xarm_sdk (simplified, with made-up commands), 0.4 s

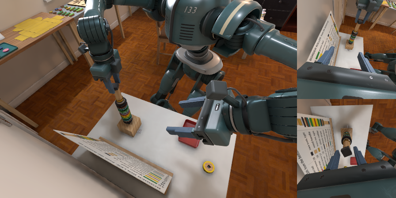R 489 60 346, 0 0 -100, -79 -62 0, 43. L 429 332 408, 35 -71 -61, -90 -44 -1, 74. Base. Camera 580 454 728, -31 -53 -79, -80 59 -8
right.set_servo_cartesian([489.3, 60.4, 346.5, -179.8, -0.2, -51.8])
right.set_gripper_position(333)
left.set_servo_cartesian([429.1, 332.5, 408.4, -179.3, -52.2, -64.7])
left.set_gripper_position(572)
base.move(0.0, 0.0, 0.0)

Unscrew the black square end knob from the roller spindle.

right.set_servo_cartesian([489.2, 59.7, 346.7, -180.0, -0.2, -100.9])
base.move(-0.1, -0.1, 0.0)
